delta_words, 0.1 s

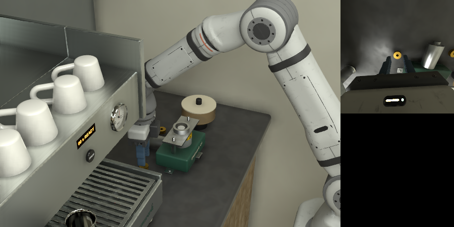R -76 818 1059, 0 100 0, 20 0 98, 34. Base. Camera 864, 0 54 84, 100 0 0

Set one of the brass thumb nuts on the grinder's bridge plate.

R down 18 away 1 B500500500
